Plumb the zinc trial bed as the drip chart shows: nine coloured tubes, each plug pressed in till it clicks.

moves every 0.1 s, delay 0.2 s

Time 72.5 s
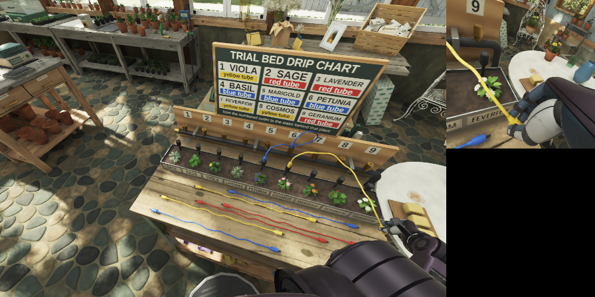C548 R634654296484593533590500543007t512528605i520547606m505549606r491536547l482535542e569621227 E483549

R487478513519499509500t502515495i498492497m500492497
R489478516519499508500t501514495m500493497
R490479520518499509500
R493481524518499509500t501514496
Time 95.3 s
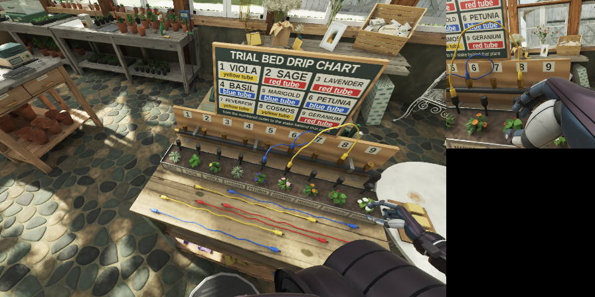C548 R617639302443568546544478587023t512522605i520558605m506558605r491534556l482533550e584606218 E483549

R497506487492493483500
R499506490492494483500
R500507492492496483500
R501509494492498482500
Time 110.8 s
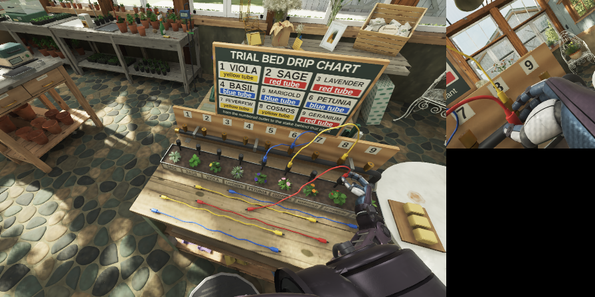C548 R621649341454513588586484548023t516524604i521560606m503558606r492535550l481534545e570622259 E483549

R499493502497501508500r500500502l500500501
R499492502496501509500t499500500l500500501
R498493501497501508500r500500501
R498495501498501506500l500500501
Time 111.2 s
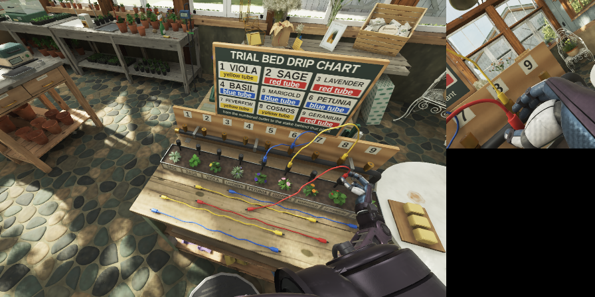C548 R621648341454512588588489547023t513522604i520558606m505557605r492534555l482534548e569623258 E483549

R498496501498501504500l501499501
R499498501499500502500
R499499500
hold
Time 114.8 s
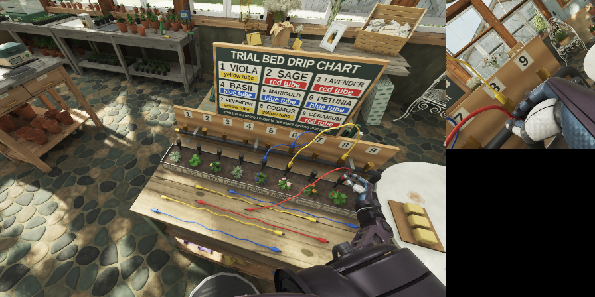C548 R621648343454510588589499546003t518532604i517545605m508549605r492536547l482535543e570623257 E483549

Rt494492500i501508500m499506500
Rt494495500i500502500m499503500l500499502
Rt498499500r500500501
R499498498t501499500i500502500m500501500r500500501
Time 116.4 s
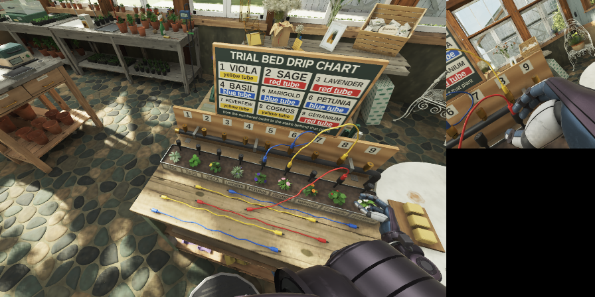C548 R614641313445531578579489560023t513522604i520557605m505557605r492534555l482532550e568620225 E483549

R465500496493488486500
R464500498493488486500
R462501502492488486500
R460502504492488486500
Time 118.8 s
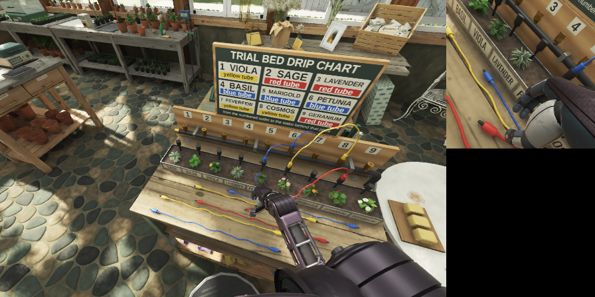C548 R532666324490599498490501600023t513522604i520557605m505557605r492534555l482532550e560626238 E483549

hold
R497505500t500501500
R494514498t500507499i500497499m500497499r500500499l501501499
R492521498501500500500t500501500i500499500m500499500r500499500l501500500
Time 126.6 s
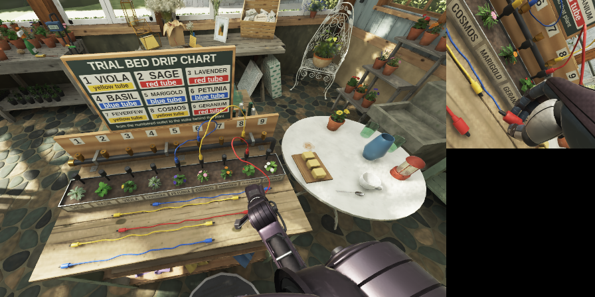C548 R528657323527595517475490596010t512529604i520551605m505551605r491536547l482535543e556627236 E483549

hold
hold
hold
hold
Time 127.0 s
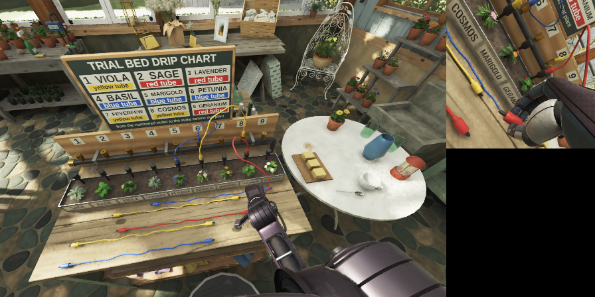C548 R528657323527595517475490596010t512529604i520551605m505551605r491536547l482535543e556627236 E483549

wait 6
R501498502501499498500
R502495503502499496500
R503493505502498495500t502510497m499494497
R504493506503498495500
R507488510505496491500
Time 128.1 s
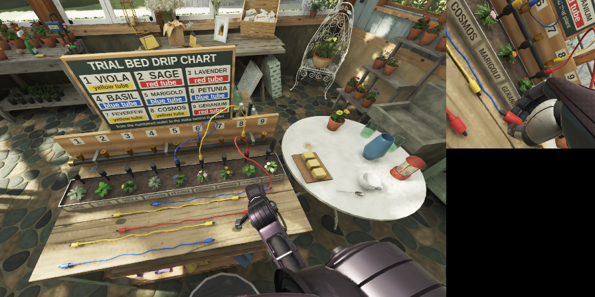C548 R529657323529594518475489596010t512529604i520551605m505551605r491536547l482535543e557627236 E483549

R511484514507495487500
R513480518508493484500
R513480520509493483500
R511480522509493482500
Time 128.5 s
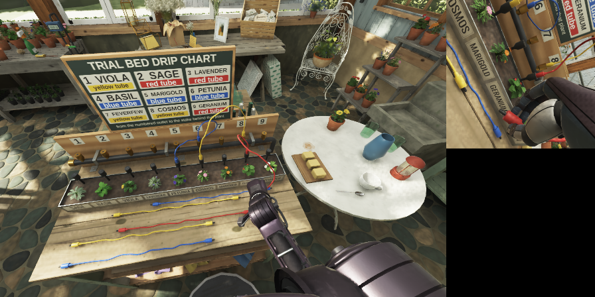C548 R533652327539588526468486594010t513529604i520551605m504551604r491536547l482535543e559627239 E483549

R510482523509493482500
R509482526510493483500
R509483527510493483500
R507484530510493483500
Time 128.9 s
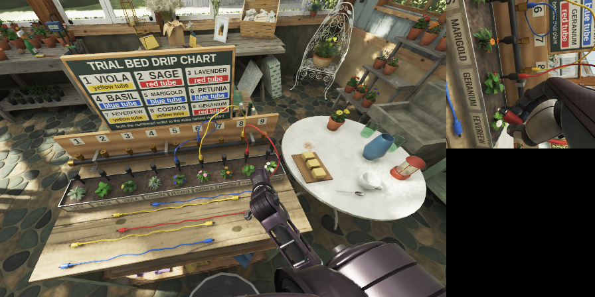C548 R538643336555573541456484588010t513528604i520551605m504550604r491536547l482535543e564626245 E483549

R506486533509493483500t500511497
R503487537509493482500
R501489541509493482500
R500491546509493483500t501512496
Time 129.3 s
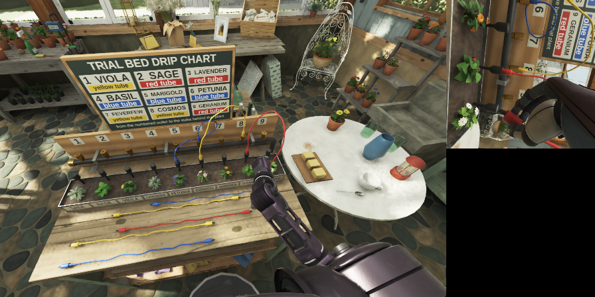C548 R542636349565552555444485581010t513528604i520551605m504550604r491536547l482535543e567624254 E483549

R499493552509492483500t501514495i499494498m500494497e498492538
R500495555508493485500t501515494i499493498m500493497e494491540
R502498556507494487500e490490540
R504502554505495491500
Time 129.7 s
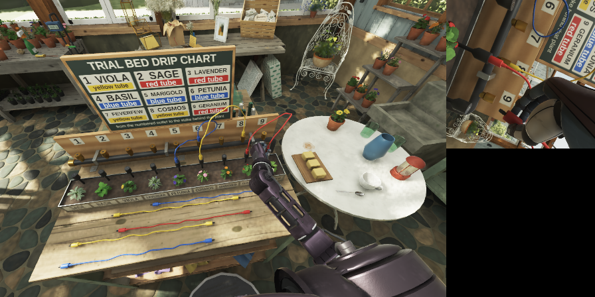C548 R543632367569528566433490574009t513529604i520551605m504551604r491536547l482535543e566622267 E483549

R507505551504496493500
R509508544t501516495m500493498
R509510537501499498500
R506512525
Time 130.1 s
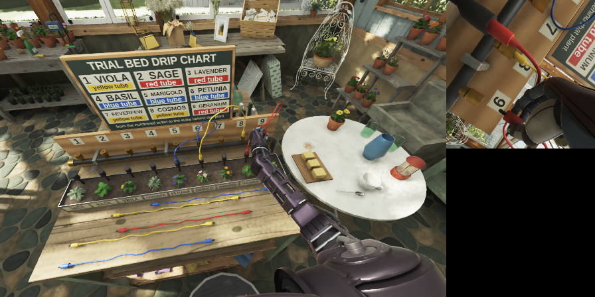C548 R545632389568512572428495569009t513529604i520551605m504551604r491536547l482535543e561618282 E483549

R503512514
R500508504
R500502500t501512496i499494498m500494497
hold
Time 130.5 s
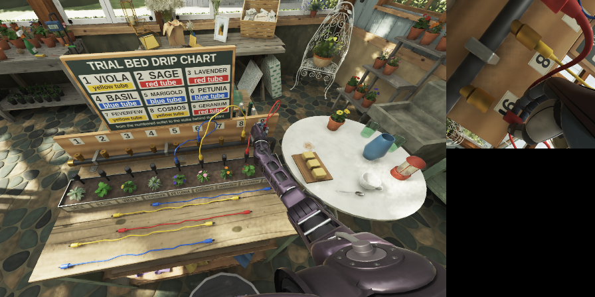C548 R548636400568510573427496568009t513530604i520551605m504551605r491536547l482535543e554615290 E483549

hold
hold
hold
R500498499
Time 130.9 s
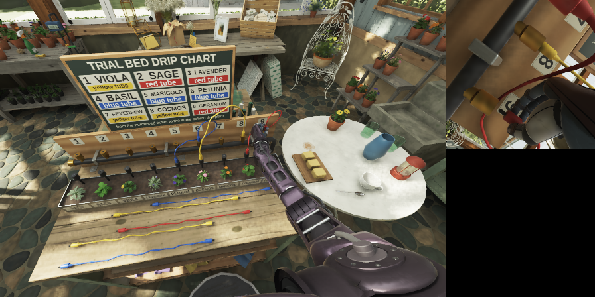C548 R548637401567510573427496568009t513530604i520551605m504551605r491536547l482535543e554615291 E483549

hold
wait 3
R499502498
R499505497500500499500
R498506497
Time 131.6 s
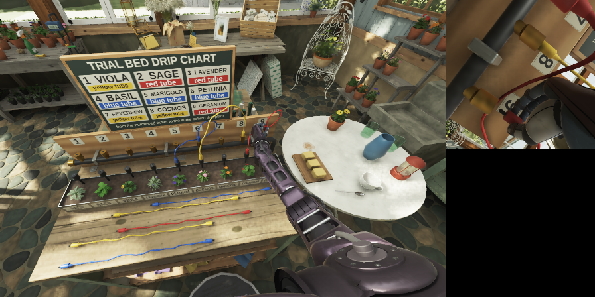C548 R548637401567510573427496568009t513530604i520551605m504551605r491536547l482535543e554615291 E483549

R499505498
R499505499
R499505499
R499504499
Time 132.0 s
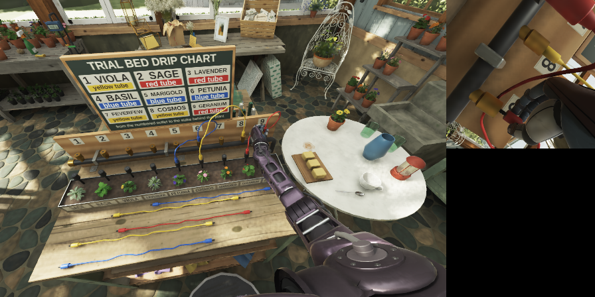C548 R548639400568510573427496568009t513530604i520551605m504551605r491536547l482535543e553615291 E483549

R499503499499500500500t502514495i499493498m501493497
Rt502516494i498492498m501491497
Rt503516494
hold
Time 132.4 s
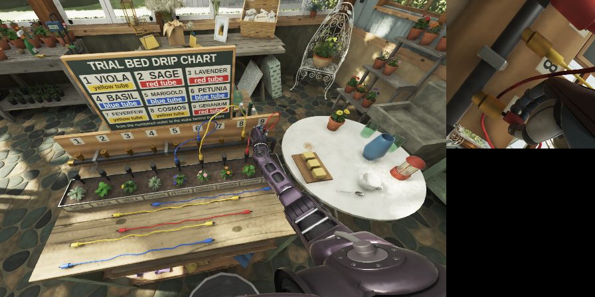C548 R548640401568510573427496568009t512530604i520551605m505551605r491536547l482535543e553615292 E483549

R500503498t504523490i498489496m499487494
R501505498t504525488i498488495m499486493
R501507498i498487495
R501507498m499485493
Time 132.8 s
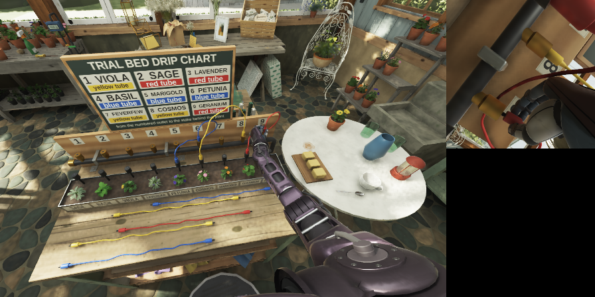C548 R548640401567510573427496568009t512530604i520551606m506552606r491536547l482535543e553615291 E483549

R501508498
R501510498t505525489
R501511498
R501512498
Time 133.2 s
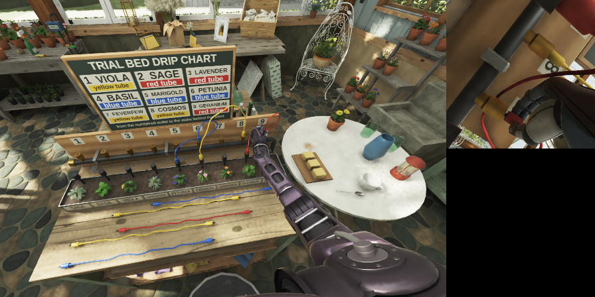C548 R548641401567510573427496568008t511531604i519551605m506552605r491536547l482535543e553615292 E483549

R502513498
R502513498t508525489m499485492
R501511498
Rt506525488m499486493
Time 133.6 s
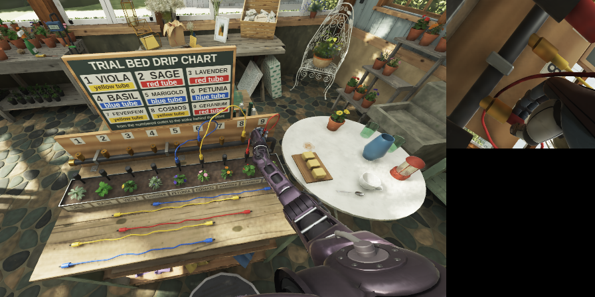C548 R549643401567509573427496568008t509531604i519551605m506552606r491536547l482535543e553615293 E483549

hold
R501510498
hold
R501508498
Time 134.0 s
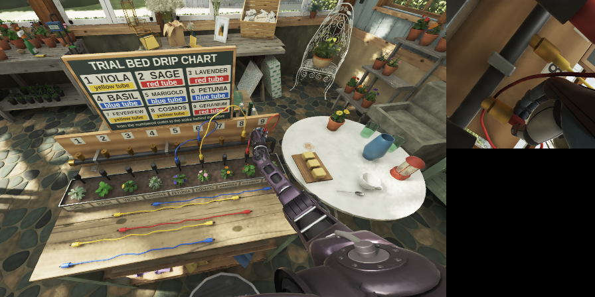C548 R549643401567509573427495568008t508531604i519551605m505552606r491536547l482535543e553615293 E483549

R500504498
R499500498t506519492i499490496m499489495
R499499499t502507498i500496499m500496499
Rt499499500i500501500m500501500
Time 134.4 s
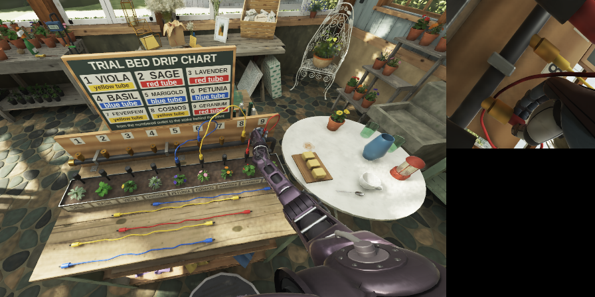C548 R548643401567510573427496568008t508531604i519551605m505552606r491536547l482535543e553615293 E483549

Rt499497500i500503500m500503500
Rt499496500i499504500m500504500
hold
Rt501497500i500501500m500501500r500499501l500499501
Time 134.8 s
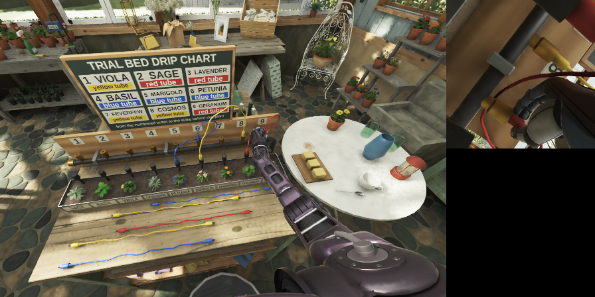C548 R548643400567510573427497568014t507528604i519554606m505555606r491536547l482535543e552615291 E483549

Rt503498500i501499500m500499499r500499504l500500502
R498499497t504496500i502501500m500501499r500499503l500499503
R494497490r500499506l501497503
R489494481t502497500m500501500r500499504l501498504
R488491471499500501500t502499500r500500504
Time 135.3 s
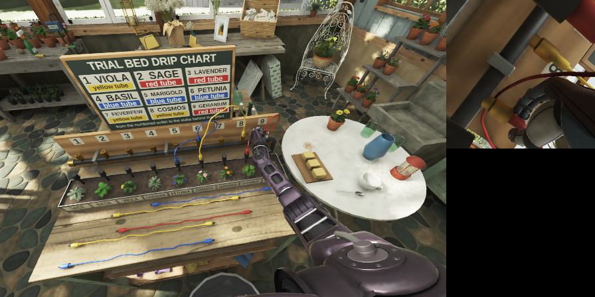C548 R548643400568510573427497568019t510524604i519556606m505556605r491535550l481535545e552615291 E483549

R490489462499501503500r500500502l500500502
R495489455498502505500
R499491449497503507500l500500501
R503493446496504508500
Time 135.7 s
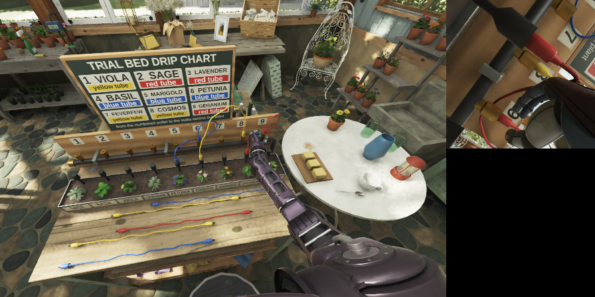C548 R544640390567513573427496568023t512522604i520557606m505557605r492534555l482533549e555620281 E483549

R506495444495504510500e525503459
R507499443493505513500e524500458
R508502444492506515500e520498458
R508504447492507516500
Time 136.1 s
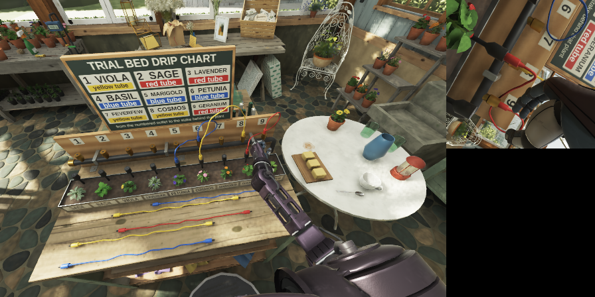C548 R545638369568525569431492572023t513522604i520557606m505557605r492534556l482533550e564623265 E483549

R508506452492507516500
R507507461493506514500
R505506470494505511500
R504505478495504508500
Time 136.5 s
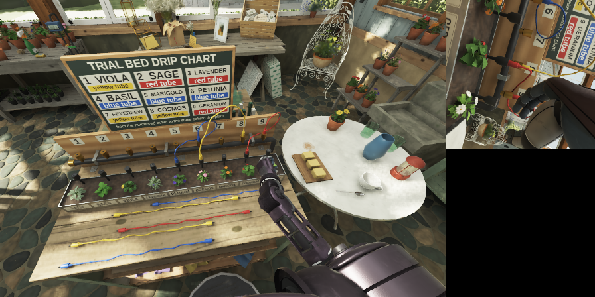C548 R548640348565547560439487578023t513522604i520557606m505557605r492534556l482533550e571623249 E483549

R502504486496503506500
R501502493
hold
hold
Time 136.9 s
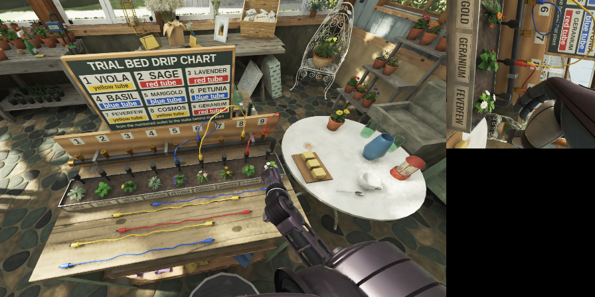C548 R550643338561559552445485582023t513522604i520557606m505557605r492534556l482533550e573621241 E483549

hold
hold
hold
R498501501
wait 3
